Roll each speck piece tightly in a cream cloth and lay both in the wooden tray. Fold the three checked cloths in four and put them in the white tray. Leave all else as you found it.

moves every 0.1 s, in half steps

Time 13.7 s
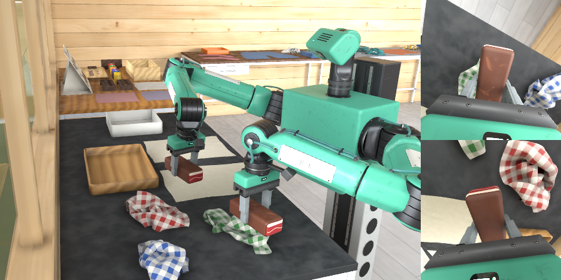C519 R482636560490598515418500443057e473573644 L532637489500600500418500443057e611599444

hold
B499498499
B495493496
B489485492
B482476488
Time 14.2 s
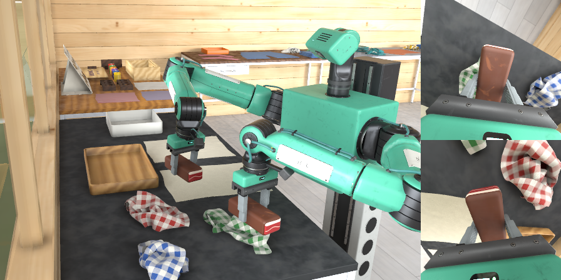C519 R481636565490598515417501444057e474573649 L531638492500600501417501444057e610599447

L501490510 B476468484
B470461479
B466455476
B462450474
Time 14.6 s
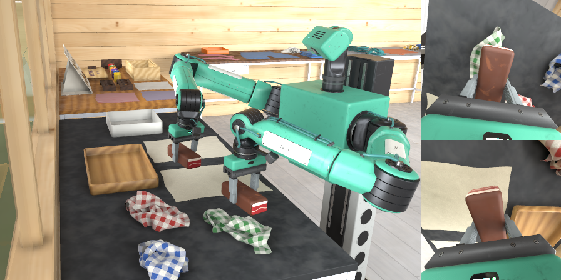C519 R481636588491598515415500448057e477573677 L526637514500600500415500448057e602598468

B460447472
B457445470
B457444470
B457444470
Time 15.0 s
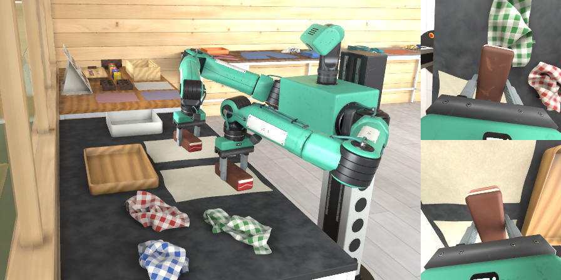C519 R482636633493598516410500456057e486573717 L521637554501600500410500456057e593599498

B459446471
B462450473
B466455476
B471461479
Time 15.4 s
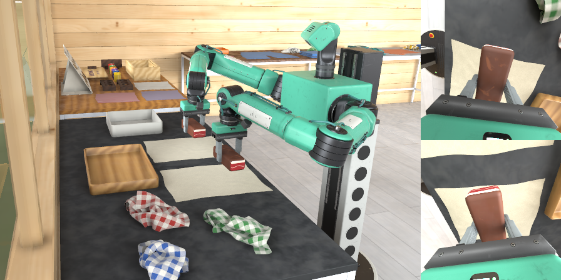C519 R486636670494598516407500463057e497573753 L519637589501600500407500463057e586599527

B476467483
B482475487
B488484492
hold
